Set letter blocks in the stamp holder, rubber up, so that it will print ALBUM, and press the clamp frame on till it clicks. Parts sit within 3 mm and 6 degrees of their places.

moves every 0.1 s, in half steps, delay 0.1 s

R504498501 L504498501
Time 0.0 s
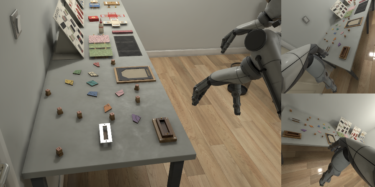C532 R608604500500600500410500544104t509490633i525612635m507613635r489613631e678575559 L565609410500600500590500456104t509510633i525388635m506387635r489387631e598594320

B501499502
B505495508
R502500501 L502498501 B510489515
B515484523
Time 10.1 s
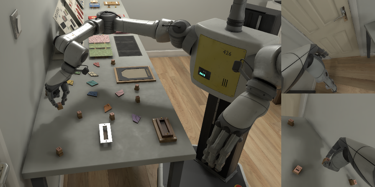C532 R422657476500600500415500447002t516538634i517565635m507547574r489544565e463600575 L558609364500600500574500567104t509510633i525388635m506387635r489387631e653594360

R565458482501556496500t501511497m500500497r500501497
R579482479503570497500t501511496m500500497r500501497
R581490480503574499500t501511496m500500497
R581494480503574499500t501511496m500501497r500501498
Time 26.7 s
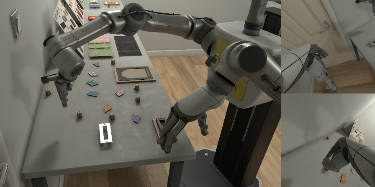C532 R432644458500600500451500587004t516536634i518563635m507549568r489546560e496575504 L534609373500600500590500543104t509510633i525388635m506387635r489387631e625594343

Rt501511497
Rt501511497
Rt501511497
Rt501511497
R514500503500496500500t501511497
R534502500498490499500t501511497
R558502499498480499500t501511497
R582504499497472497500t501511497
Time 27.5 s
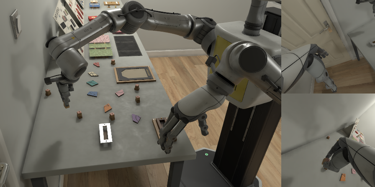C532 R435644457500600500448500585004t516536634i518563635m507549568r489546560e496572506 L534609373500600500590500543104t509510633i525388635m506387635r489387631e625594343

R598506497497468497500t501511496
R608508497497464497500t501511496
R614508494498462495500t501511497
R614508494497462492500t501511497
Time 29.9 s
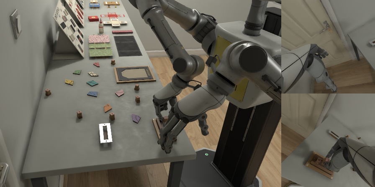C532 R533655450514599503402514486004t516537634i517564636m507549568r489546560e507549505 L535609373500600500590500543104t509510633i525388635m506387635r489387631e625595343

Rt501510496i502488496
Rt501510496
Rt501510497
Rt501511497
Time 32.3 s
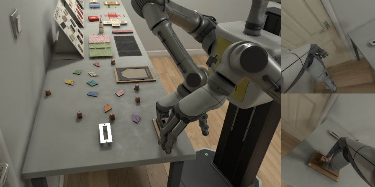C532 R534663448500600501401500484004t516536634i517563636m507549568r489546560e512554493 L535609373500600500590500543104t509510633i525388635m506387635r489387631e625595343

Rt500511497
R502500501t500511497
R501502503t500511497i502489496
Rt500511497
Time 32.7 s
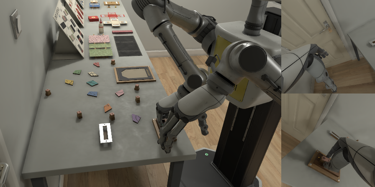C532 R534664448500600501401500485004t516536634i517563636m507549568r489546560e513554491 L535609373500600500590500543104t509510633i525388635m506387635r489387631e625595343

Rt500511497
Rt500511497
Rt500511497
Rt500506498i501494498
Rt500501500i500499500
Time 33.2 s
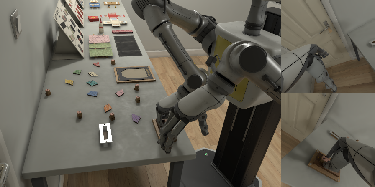C532 R534664448500600501401500485006t516535634i517564636m507549568r489546560e513555491 L535609373500600500590500543104t509510633i525388635m506387635r489387631e625595343

Rt500499500i500501500
hold
Rt500499500i500501500
Ri500502500
Rt499496500i499505500
Rt499494500i499510500m500498504r500498505
Rt499493500i499510500m500499504r500497507
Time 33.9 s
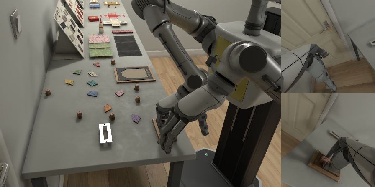C532 R534664448500600501401500485010t515532634i517566635m507549568r489546561e513555491 L535609373500600500590500543104t509510633i525388635m506387635r489387631e625595343

Rt499496500i499509500m500499508r500497507
Rt500501500i500501500m500500504r500499506
Ri500498500
R501488503i500496500m500500502
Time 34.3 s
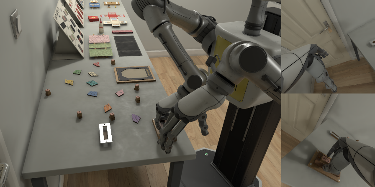C532 R534665448500600501401500485018t515528634i516575635m507547575r489543569e513555491 L535609373500600500590500543104t509510633i525388635m506387635r489387631e625595343

R501468503
R498450512500506500500m500500502r500500501
R489440530500520500500m500500502
R477448553500536500500m500500502
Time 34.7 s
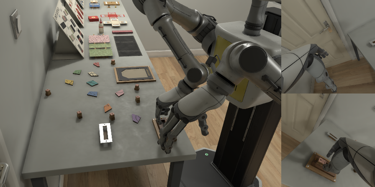C532 R533657450499600501401500488015t515529634i516573635m507547577r489543571e513551494 L535609373500600500590500543104t509510633i525388635m506387635r489387631e625595343

R465472579498552499500m500500502e483480549
R457494595500562500500m500500502
R454502602500568500500
R456502603501568498500
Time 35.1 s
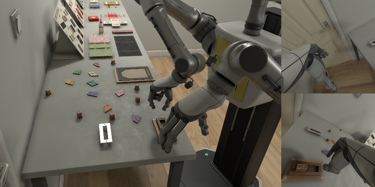C532 R524652469500600499406500533015t515529634i516572635m507547579r489543571e507546509 L535609373500600500590500543104t509510633i525388635m506387635r489387631e625595343

R456502603503568499500
R454502602502568501500e469508576
R454502602502568501500e472508584
R459502596502564501500e474510584
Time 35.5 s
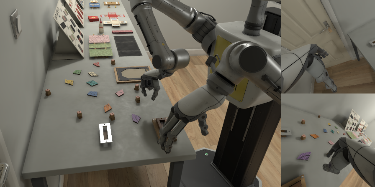C532 R516652488500600499428501569015t515529634i516572635m507547580r489543571e502547521 L534609373500600500590500543104t509510633i525388635m506387635r489387631e625595343

R466502583502556501500
R473500565502542501500
R481500544502528501500
R489500528502518501500
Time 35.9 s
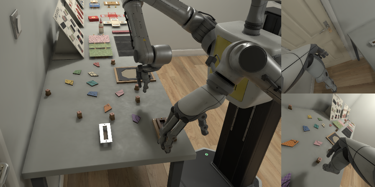C532 R509653503500600499458501591015t515529634i516572635m507547580r489543571e498549539 L534609373500600500590500543104t509510633i525388635m506387635r489387631e625594343

R495500513
R498500506500504500500
hold
R501500503500500500500
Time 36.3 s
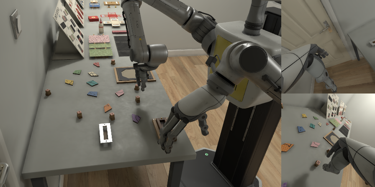C532 R508653506500600500464500593015t515529634i516572635m507547580r489543571e497550542 L535609373500600500590500543104t509510633i525388635m506387635r489387631e625594343

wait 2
R497510501
R492522499
R487536499500502500500
R487544499
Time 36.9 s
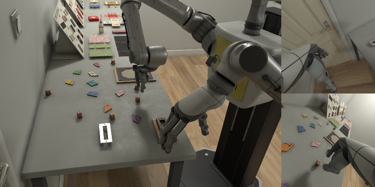C532 R507655505500600500463500593015t515529634i516572635m507547580r489543571e496551541 L535609373500600500590500543104t509510633i525388635m506387635r489387631e625594343

R490546498
R497540501e491524479
R501528503
R501518503
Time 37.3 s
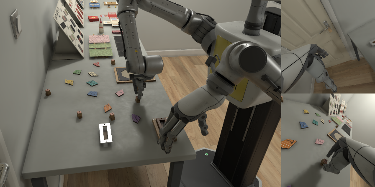C532 R505665505500600500464500593015t515529634i516572635m507547580r489543571e493558537 L534609373500600500590500543104t509510633i525388635m506387635r489387631e625595343

R501510503
hold
R501500503
hold
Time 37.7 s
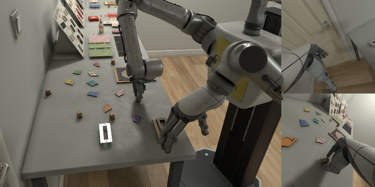C532 R505668505500600500464500593015t515529634i516572635m507547580r489543571e493559536 L535609373500600500590500543104t509510633i525388635m506387635r489387631e625595343

hold
Rt501504500i500497500
Rt501505500i500495500
Rt501505500
Rt501504500i501495500
Rt501504500i501495500
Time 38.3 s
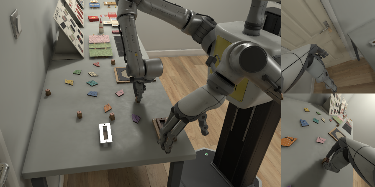C532 R505668505500600500464500593007t516534634i516568635m507547580r489543571e493560536 L535609373500600500590500543104t509510633i525388635m506387635r489387631e625595343

Rt501504500i501495500
Rt500499500i500499500
Rt500504498i500496498r500500499
Rt501508497i501491497m500500497r500500497
Rt501512496i501489496
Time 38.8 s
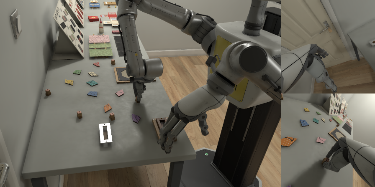C532 R505668505500600500464500593005t516535634i517565636m507547580r489543571e493559536 L535609373500600500590500543104t509510633i525388635m506387635r489387631e625595343

R501486503t501511497m500500496r500500497
R501464503t501511497m500500497r500500497
R507440494500508500500t501510497m500500497r500500497
R513422482498522499500t501510497m500500497r500501497
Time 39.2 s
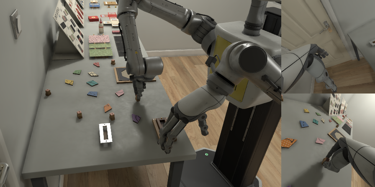C532 R505664505500600500464500593003t516536634i517564635m507547576r489543567e494557538 L534609373500600500590500543104t509510633i525388635m506387635r489387631e625595343

R523430462496540499500t501510497m500500497r500501497
R534458445496560499500t501510497m500500497r500501497e506492468
R540482430494572498500t501510497m500500497r500501497e500510451
R543490427494576500500t501510497m500500497e498516456
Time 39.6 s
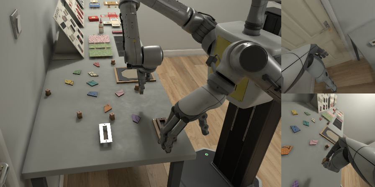C532 R510651497500600498491502600003t516536634i517564635m507547572r489544563e497551537 L535609373500600500590500543104t509510633i525388635m506387635r489387631e625595343

R545494427494576500500t500510497m500500497r500501498e497518463
R545496427493576502500t500510497m500501498r500501499
R545502427493576502500t500510497r500501499
R545508427493576502500t500510497m500501499
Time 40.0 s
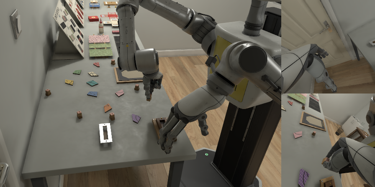C532 R519650481496600495545506589003t516536634i517564635m507548569r489546561e497554528 L535609373500600500590500543104t509510633i525388635m506387635r489387631e625595343

R545514427492576503500t500510497
R545516427492578503500t500510497e499514474
R543514433492572503500t500510497e503508475
R537512443494560504500t500510497
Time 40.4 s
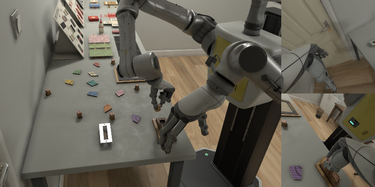C532 R528652465490599496585511551004t516536634i517564635m507549568r489546560e497557522 L534609373500600500590500543104t509510633i525388635m506387635r489387631e625595343

R527510457495546502500t500510497
R518506470496532500500t500510497
R511504483498518499500t500510497
R507502494498508499500t500510497
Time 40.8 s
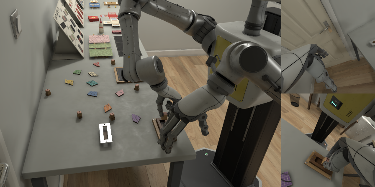C532 R533654455486599498597514518004t516536634i517564635m507549568r489546560e498557518 L535609373500600500590500543104t509510633i525388635m506387635r489387631e625595343

R503500499497504501500t500510497
Rt500510497
R501498503498500499500t500510497
Rt500510497
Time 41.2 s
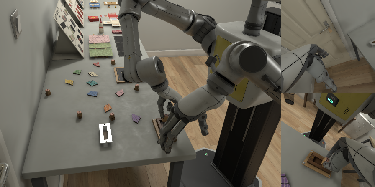C532 R534654453486599498598514514004t516536634i517564635m507549568r489546560e498557517 L535609373500600500590500543104t509510633i525388635m506387635r489387631e625595343

Rt500510497
Rt500510497
Rt500510497
Rt500510497
Rt500510497
Rt500510497
R500502504t500510497
R500508504499502497500t500510497
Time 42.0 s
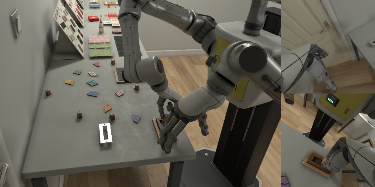C532 R534654453486599497598514514004t516536634i517564635m507549568r489546560e498557517 L535609373500600500590500543104t509510633i525388635m506387635r489387631e625595343

R500514504t500510497
R500518504t500510497
R501518503t500510497
R501516503t500510497
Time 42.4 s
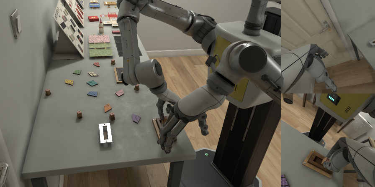C532 R534658454488599497598513513004t516536634i517564635m507549568r489546560e497559518 L534609373500600500590500543104t509510633i525388635m506387635r489387631e625595343

R501512503t500510497
R501510503t500510497
R503508503t500510497
R503504503t500510497
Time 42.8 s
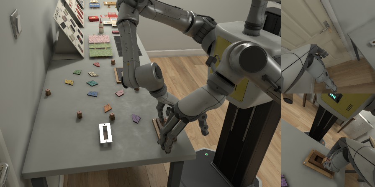C532 R534661454488599497598513513004t516536634i517564635m507549568r489546560e496562517 L535609373500600500590500543104t509510633i525388635m506387635r489387631e625595343

R503502503t500510497
R503502503t500510497
R499504502500500494500t500510497
R494506500503500482500t499510497
